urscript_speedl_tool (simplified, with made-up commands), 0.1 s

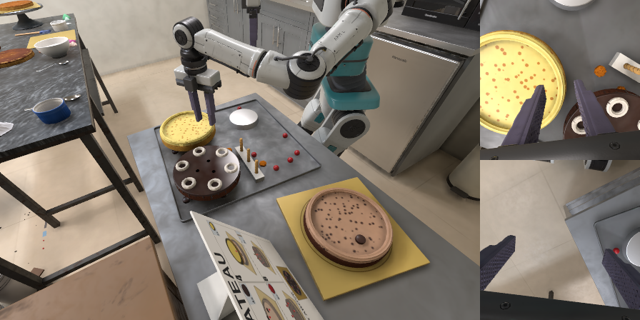R 43 327 1000, 0 100 0, -8 0 -100, 128. L -134 432 621, 0 100 1, 88 0 -47, 42. Base. Camera 545, -3 71 70, 100 5 0

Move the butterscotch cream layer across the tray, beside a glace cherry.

right: speedl(in_tool([0.000, 0.000, 0.000, 0.00, 0.00, 0.00]), a=5)
right: rq_move(0)
left: speedl(in_tool([-0.002, 0.000, 0.076, 0.00, 0.00, 0.00]), a=5)
left: rq_move(170)
set_base([0.000, 0.000, 0.00])
